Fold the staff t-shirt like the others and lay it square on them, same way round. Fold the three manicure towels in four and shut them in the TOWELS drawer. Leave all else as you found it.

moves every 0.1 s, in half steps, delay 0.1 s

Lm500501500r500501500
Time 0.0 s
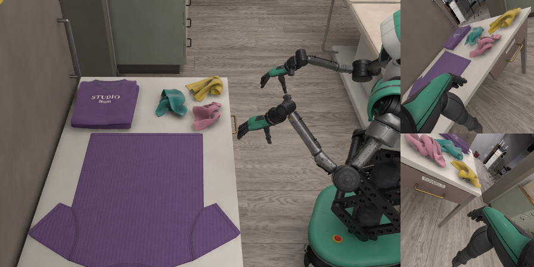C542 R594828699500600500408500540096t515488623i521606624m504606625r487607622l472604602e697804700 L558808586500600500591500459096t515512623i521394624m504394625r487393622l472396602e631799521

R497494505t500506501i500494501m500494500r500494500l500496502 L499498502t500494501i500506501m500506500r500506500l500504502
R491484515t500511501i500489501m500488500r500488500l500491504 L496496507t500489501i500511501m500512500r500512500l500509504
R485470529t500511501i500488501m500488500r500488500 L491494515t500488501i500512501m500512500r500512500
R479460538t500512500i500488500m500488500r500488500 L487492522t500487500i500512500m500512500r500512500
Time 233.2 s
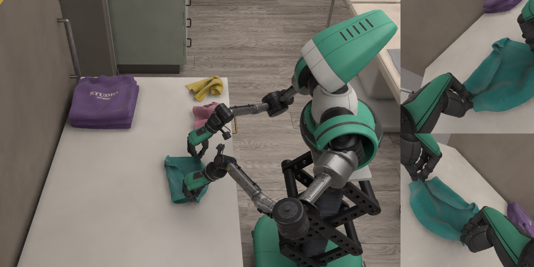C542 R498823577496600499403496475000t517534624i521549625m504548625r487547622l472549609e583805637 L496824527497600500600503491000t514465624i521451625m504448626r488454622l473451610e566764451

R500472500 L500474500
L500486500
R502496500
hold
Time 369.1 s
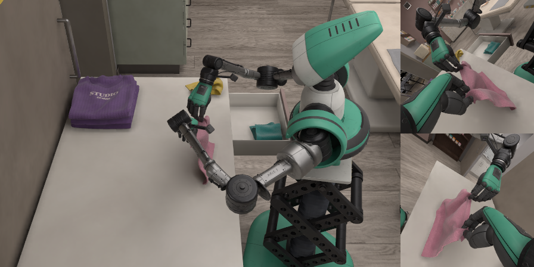C542 R502790596494600498458496410000t515547621i523558626m504556625r487549622l472552610e575783655 L492790559496600504473503404000t520454622i522439626m504449623r488450622l472448609e531756466

R464540511503500505500 L463538509502500508500
R462540514503500505500 L461540510
R464540511501500506500 L461538510501498506500
R464540511501500506500 L463538509501498506500
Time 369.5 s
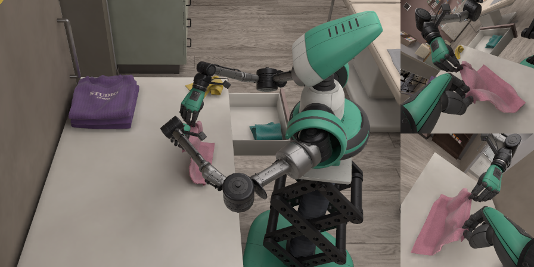C542 R494798598491600499458496409000t515547621i522558626m504556625r487549622l472552610e574785653 L484798561493600506472503404000t520454622i522439626m504449623r488450622l472448609e529758470

R464540513501502506500i498474488 L463538509501500506500
R464538513503502505500 L463540509500500506500
R464540511503500505500 L463540509500500506500
R462540512501500506500 L463540509501500506500
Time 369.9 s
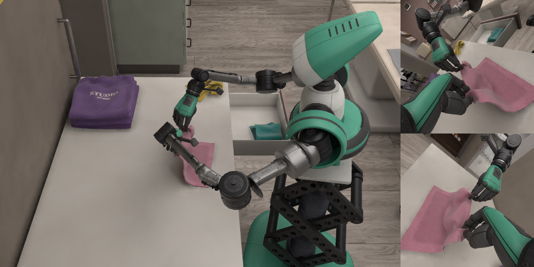C542 R487806600487599500458495410000t515547621i522558626m504556625r487549622l472552610e573786651 L476806563489599506472503404000t520454622i522439626m504449623r488450622l472448609e527762475

R464542511501500506500 L461540510501500506500
R464540511 L461538510
R464540513503500503500 L463538509501498504500
R464540513503500503500 L463538509501498506500
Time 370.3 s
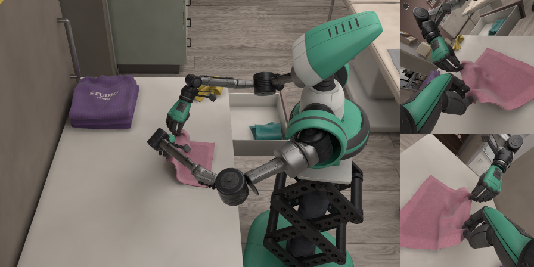C542 R478814602484599501458494409000t515547621i522558626m504556625r487549622l472552610e571786647 L468814565487599507472503404000t520454622i522439626m504449623r488450622l472448609e525765482

R462538512 L461538510
R462536512 L459536510
R460538514 L457536511
R460536514 L459534510
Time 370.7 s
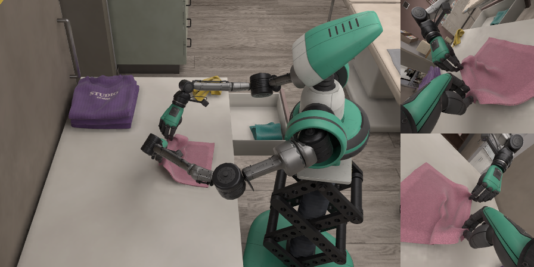C542 R470822605483599501458494409000t515547621i522558626m504556625r487549622l472552610e566784642 L460822568485598508473503404000t520454622i522439626m504449623r488450622l472448609e523768491

R468528510 L467528508
R477520508 L479520505
R489512505 L488510501
hold
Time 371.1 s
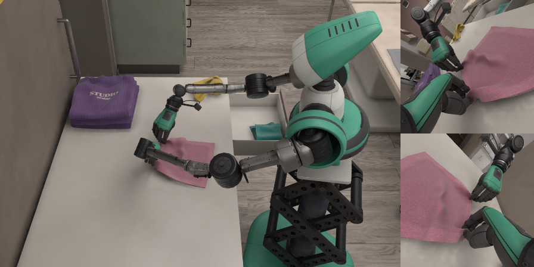C542 R463828607483599501458494409000t515547621i522558626m504556625r487549622l472552610e561781636 L453828570485598508473503404000t520454622i522439626m504449623r488450622l472448609e522768502

L500498500
hold
hold
R497504503 L498502500
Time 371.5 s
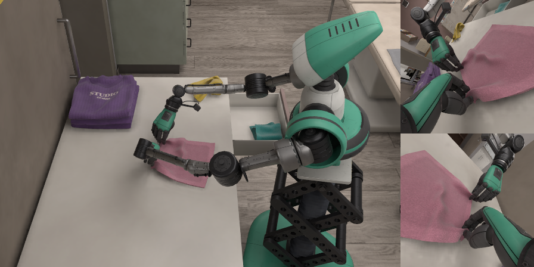C542 R463829607483598501458494409000t515547621i522558626m504556625r487549622l472552610e561780636 L453829570484598508473503404000t520454622i522439626m504449623r488450622l472448609e522768503

R495506505499502502500 L498506500501498498500
R493506506497504503500 L496506501503496497500
R493508506496504501500 L496506501503496497500
R493508504 L496506499503498497500
